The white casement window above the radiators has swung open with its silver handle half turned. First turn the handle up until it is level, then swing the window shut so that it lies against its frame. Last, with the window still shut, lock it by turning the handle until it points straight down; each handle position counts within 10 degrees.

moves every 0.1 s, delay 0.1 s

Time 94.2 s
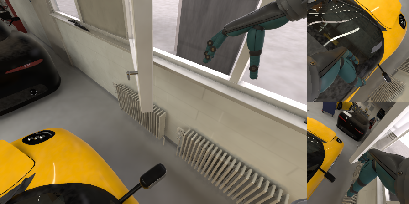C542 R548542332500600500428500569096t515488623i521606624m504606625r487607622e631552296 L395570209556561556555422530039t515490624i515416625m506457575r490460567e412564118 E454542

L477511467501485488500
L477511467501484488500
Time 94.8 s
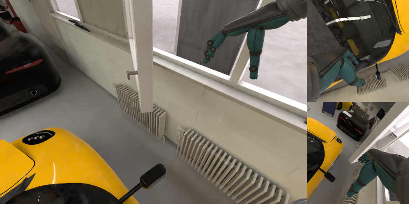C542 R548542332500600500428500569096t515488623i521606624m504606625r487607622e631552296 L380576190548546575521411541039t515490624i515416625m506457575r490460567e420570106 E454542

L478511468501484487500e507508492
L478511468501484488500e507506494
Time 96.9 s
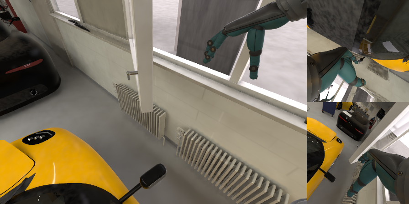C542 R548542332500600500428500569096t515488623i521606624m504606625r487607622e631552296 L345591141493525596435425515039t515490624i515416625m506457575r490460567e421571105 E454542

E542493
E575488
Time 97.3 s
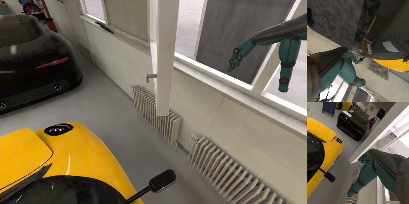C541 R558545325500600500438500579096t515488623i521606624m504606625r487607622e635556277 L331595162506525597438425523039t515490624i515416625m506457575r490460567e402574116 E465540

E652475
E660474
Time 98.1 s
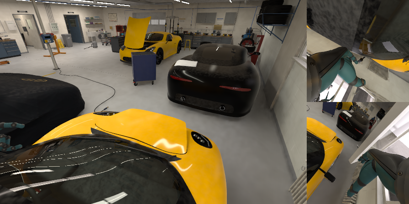C531 R613548211499600500546500589096t515488623i521606624m504606625r487607622e602559121 L372598351590525534496425566039t515490624i515416625m506457575r490460567e359578267 E532530

hold
hold
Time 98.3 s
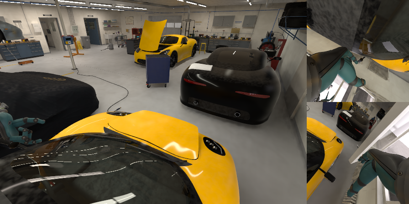C530 R611547200499600500555500584096t515488623i521606624m504606625r487607622e590558112 L385597364593525525502425567039t515490624i515416625m506457575r490460567e364577282 E534529

hold
hold
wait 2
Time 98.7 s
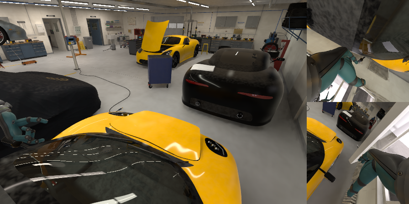C530 R610547199499600500556500583096t515488623i521606624m504606625r487607622e589558111 L387597366594525524503425567039t515490624i515416625m506457575r490460567e365577284 E534529

B500497496
B500491488
B500484477
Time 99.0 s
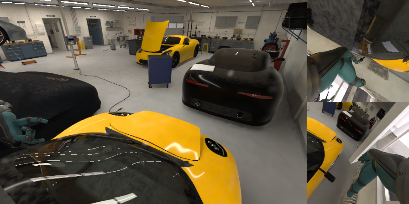C529 R610547198499600500556500583096t515488623i521606624m504606625r487607622e589558110 L387597366594525524503425566039t515490624i515416625m506457575r490460567e365577284 E534529

B500476467
B501468457
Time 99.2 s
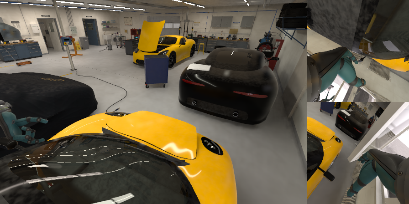C529 R612549195499600500557500582096t515488623i521606624m504606625r487607622e589560107 L390599364594525523504425566039t515490624i515416625m506457575r490460567e367579283 E534529

B503460448
B504454439
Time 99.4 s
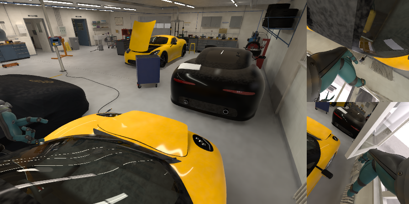C529 R611545199499600500557500582096t515488623i521606624m504606625r487607622e589556111 L389594368594525523504425566039t515490624i515416625m506457575r490460567e367574287 E534529

B506448433
B510444427
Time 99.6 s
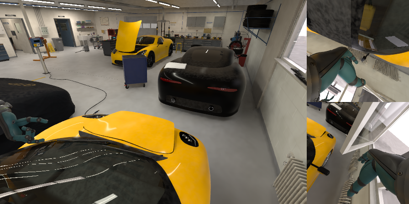C529 R617546196499600500557500582096t515488623i521606624m504606625r487607622e595557108 L395596365594525523504425566039t515490624i515416625m506457575r490460567e372576283 E534529

B514440422
B518437418
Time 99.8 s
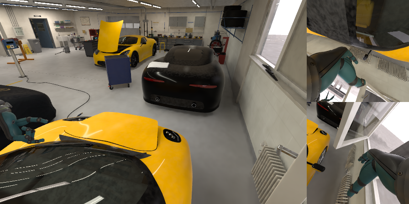C529 R613548195499600500559500581096t515488623i521606624m504606625r487607622e588559108 L396598371595525520506425566039t515490624i515416625m506457575r490460567e370578290 E534529

B522436416
B527437416
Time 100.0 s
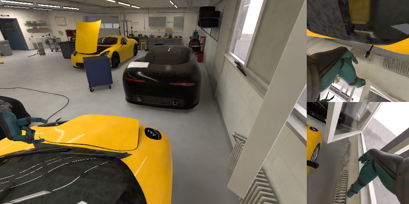C529 R619550191499600501560500580096t515488623i521606624m504606625r487607622e593561100 L404600369595525519507425566039t515490624i515416625m506457575r490460567e384580291 E534529

B530440416
B532443418
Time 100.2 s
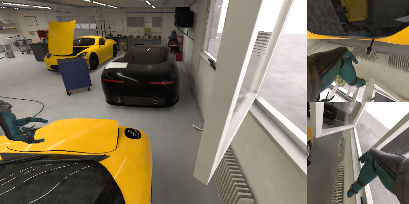C529 R622550193499600501560500580096t515488623i521606624m504606625r487607622e598561102 L406599369595525520506425566039t515490624i515416625m506457575r490460567e387579292 E534529

B534448422
B535454427
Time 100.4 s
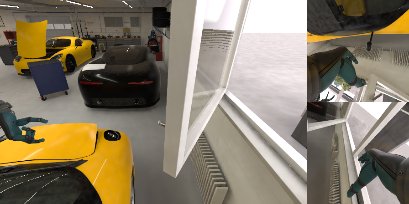C529 R613549195499600501558500581096t515488623i521606624m504606625r487607622e589560108 L394599368594525521505425566039t515490624i515416625m506457575r490460567e369578288 E534529

B533460432
B531466439
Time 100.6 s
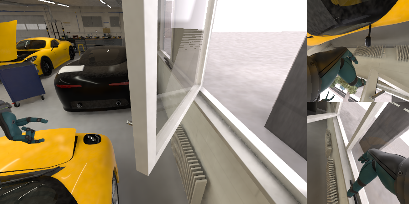C529 R615551194499600501557500582096t515488623i521606624m504606625r487607622e592562106 L394600364594525522504425566039t515490624i515416625m506457575r490460567e370580283 E534529

B528473448
B524478457
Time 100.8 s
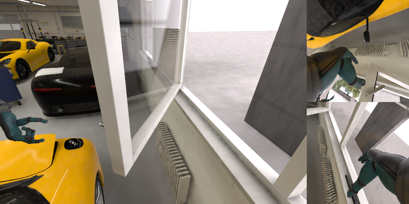C530 R614550200499600501556500583096t515488623i521606624m504606625r487607622e591561112 L391600368594525523504426567039t515490624i515416625m506457575r490460567e368580287 E534529

B519484466
B514490476
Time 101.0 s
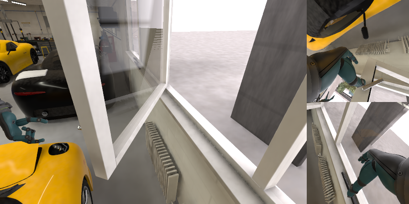C529 R613547201499600501557500582096t515488623i521606624m504606625r487607622e591558113 L391597370594525523504425567039t515490624i515416625m506457575r490460567e368577289 E534529

B507495488
hold
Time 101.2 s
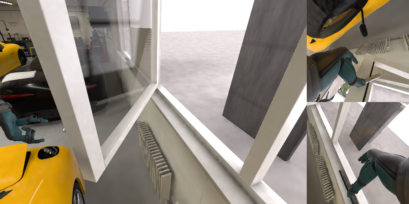C530 R617550199499600501556500583096t515488623i521606624m504606625r487607622e595561111 L394600366594525523503425566039t515490624i515416625m506457575r490460567e372580285 E534529

hold
hold
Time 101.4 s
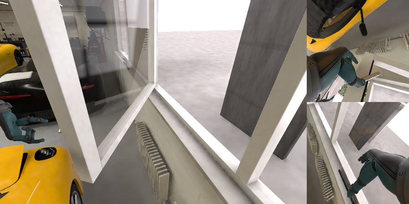C529 R610550202499600500555500584096t515488623i521606624m504606625r487607622e590561114 L384600365593525525502425567039t515490624i515416625m506457575r490460567e363579284 E534529

hold
hold
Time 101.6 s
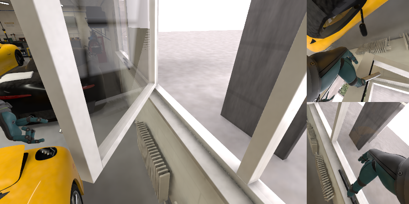C529 R610550202499600500555500584096t515488623i521606624m504606625r487607622e590561114 L384600366593525525502425567039t515490624i515416625m506457575r490460567e363579284 E534529

L512504503500501500500t500495500i500505500
L526509507
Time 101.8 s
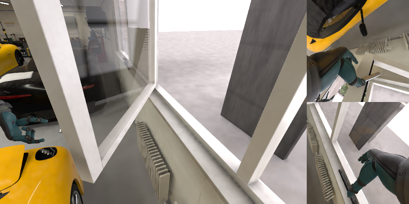C529 R610550202499600500555500584096t515488623i521606624m504606625r487607622e590561114 L384600366593525525502425567039t515490624i515416625m506457575r490460567e363579284 E534529

L538513510501502500500i500505500
L542513511t500496500i500505500
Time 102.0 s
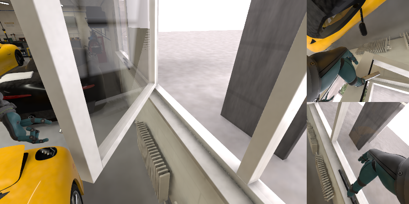C529 R610550202499600500555500584096t515488623i521606624m504606625r487607622e590561114 L389601367594525524503425567034t515487625i515419625m506457575r490460567e363579284 E534529

L540513510500501500500i500505500
L535510508t500497500i500505500
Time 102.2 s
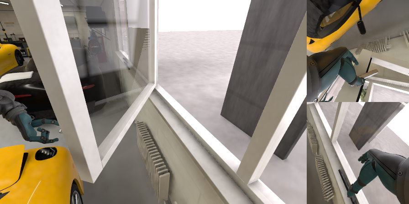C529 R610550202499600500555500584096t515488623i521606624m504606625r487607622e590561114 L398604369594525523504425566031t515485625i515422625m506457575r490460567e364580285 E534529

L526507506t500496500i500505500
L518504504t500496500i500505500
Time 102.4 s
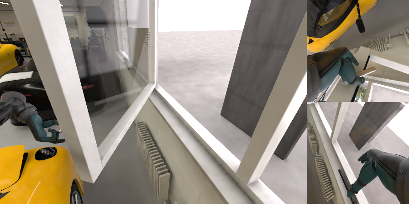C529 R610550202500600500555500584096t515488623i521606624m504606625r487607622e590561114 L405607371594525523504425566027t515483625i515425625m506457575r490460567e365580287 E534529

L509502502t500496500i500505500
L503501501t500496500i500505500
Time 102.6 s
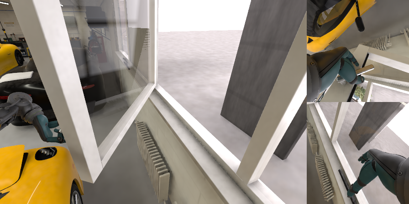C529 R610550202499600500555500584096t515488623i521606624m504606625r487607622e590561114 L409608372594525523504425566023t515481625i516428626m506457575r490460567e366580288 E534529

Lt500495500i500505500
Lt500495500i500505500
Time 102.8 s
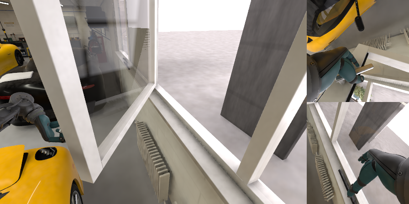C529 R610550202499600500555500584096t515488623i521606624m504606625r487607622e590561114 L410608372594525523504425566019t515478625i516432626m506457575r490460567e366580288 E534529

Lt500495500i500505500
Lt500495500i500505500
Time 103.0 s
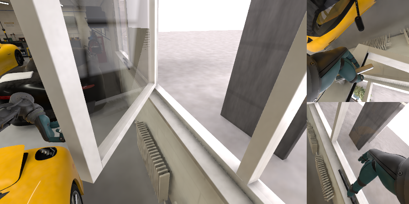C529 R610550202499600500555500584096t515488623i521606624m504606625r487607622e590561114 L410608372594525523504425566015t515475625i516434626m506457575r490460567e366580288 E534529

Lt500495500i500506500
Lt499495500i500506500
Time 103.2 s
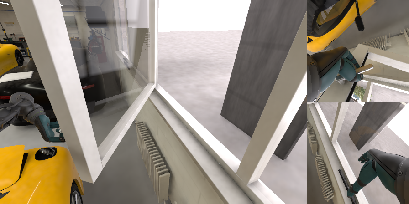C529 R610550202499600500555500584096t515488623i521606624m504606625r487607622e590561114 L410608372594525523504425566011t515472625i516437626m506457575r490460567e366580288 E534529

Lt500495500i500501500
Lt501491497i502510496m500500499r500500499
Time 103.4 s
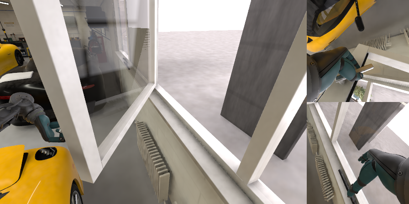C529 R610550202499600500555500584096t515488623i521606624m504606625r487607622e590561114 L410608372594525523504425566007t515470625i515439626m506457575r490460567e366580288 E534529

Lt503474490i505527488m500500497r500500497
Lt505461480i508539477
Lt506458477i509541474m500500497r500500497
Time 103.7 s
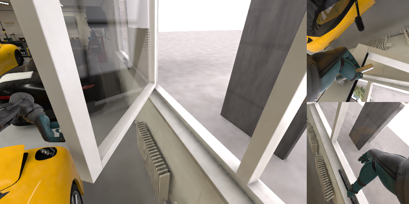C529 R610550202499600500555500584096t515488623i521606624m504606625r487607622e590561114 L410608372594525523504425566005t516468624i516441625m506456573r490460565e366580288 E534529

Lt505457477i509541474m500500497r500500497
L499500500m500500497r500500497
Lm500500497r500500497
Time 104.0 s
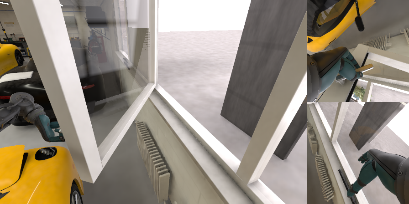C529 R610550202499600500555500584096t515488623i521606624m504606625r487607622e590561114 L410608372594525523504425566004t515467624i516441625m506456570r490460562e366580288 E534529

L499499500m500500497r500499497
hold
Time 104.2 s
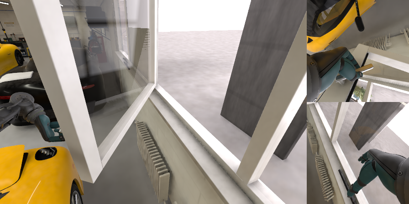C529 R610550202499600500555500584096t515488623i521606624m504606625r487607622e590561114 L410608372594525523504425566004t515467624i516441625m506456568r490460560e366580288 E534529

Lm500500497r500499497
hold
L499499500502500499500m500500497r500499498
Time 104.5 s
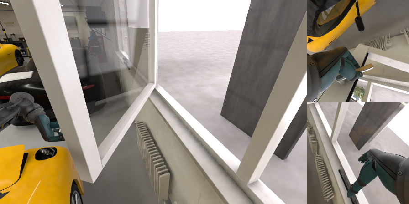C529 R610550202499600500555500584096t515488623i521606624m504606625r487607622e590561114 L410608372594526523504425566004t515467624i516441625m506456566r490459557e366580288 E534529

L500498501506500498500
L500496503511500497500
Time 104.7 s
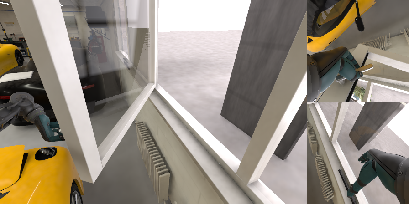C529 R610550202499600500555500584096t515488623i521606624m504606625r487607622e590561114 L410608372594525523504425565004t515467624i516441625m506456565r490458556e366580288 E534529

L501493505516500495500t505459477i509543473m500499499r500499500
L501490507519499494500t505461478i510544472
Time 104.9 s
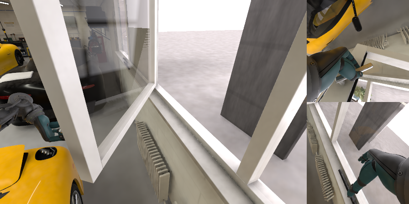C529 R610550202499600500555500584096t515488623i521606624m504606625r487607622e590561114 L410607373595522524503420560003t516465624i515439626m507456564r490458556e365580286 E534529

L501490506519499494500
L500489505519499494500
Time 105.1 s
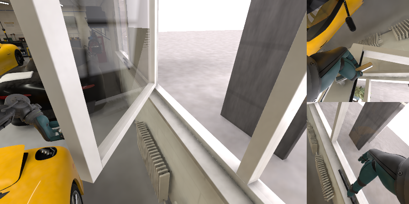C529 R610550202499600500555500584096t515488623i521606624m504606625r487607622e590561114 L410606374595516526501413549003t517465624i515438626m507455563r490457556e363580283 E534529

L500489505520499494500t504463479
L500489504520499494500
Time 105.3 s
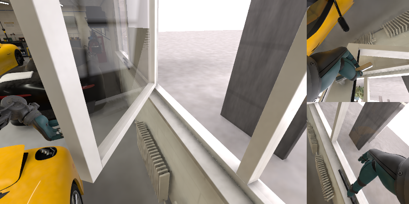C529 R610550202499600500555500584096t515488623i521606624m504606625r487607622e590561114 L411604375596509528498407538003t517464624i515438625m507455563r490457556e361580280 E534529

L500487503519499494500
L500487502519500494500e491504485
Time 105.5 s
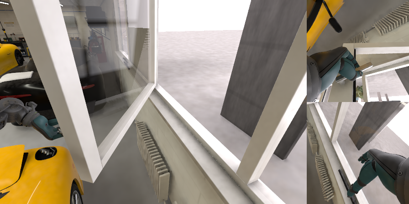C529 R610550202499600500555500584096t515488623i521606624m504606625r487607622e590561114 L411602376596502529494403524003t517464624i515438625m507455563r490457556e359579277 E534529

L499487501519500494500e492506485
L499489500517500495500e494505487
